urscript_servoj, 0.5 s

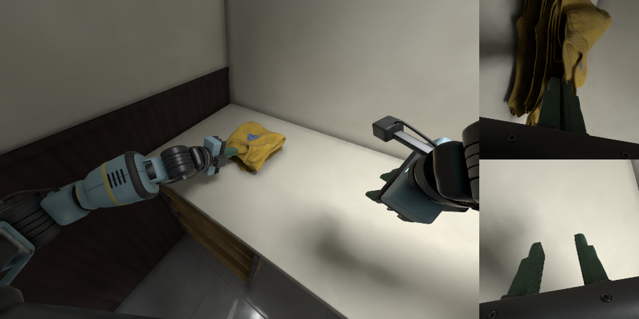R joints 150 57 -99 142 -102 95 -146, 430 -255 181, 50 -20 -84, 61 -61 51, 36. L joints 90 39 -69 106 -149 36 129, 635 65 66, 70 -58 -40, 32 -25 91, 2. Torso joints 319. Base. Head 5 45. Camera 223 7 442, 70 6 -71, 9 -100 0
servoj([2.6240, 1.0006, -1.7341, 2.4864, -1.7720, 1.6658, -2.5405]) # right
rq_move(171) # right
servoj([1.5727, 0.6878, -1.2064, 1.8540, -2.5948, 0.6272, 2.2497]) # left
rq_move(251) # left
set_torso([0.319])
set_base([0.000, 0.000, 0.0000])
set_head([0.0874, 0.7858])

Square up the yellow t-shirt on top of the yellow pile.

servoj([1.5678, 0.6899, -1.2061, 1.8574, -2.5909, 0.6295, 2.2505]) # left
rq_move(221) # left
set_base([0.000, 0.000, -0.0001])
set_head([0.0888, 0.7858])
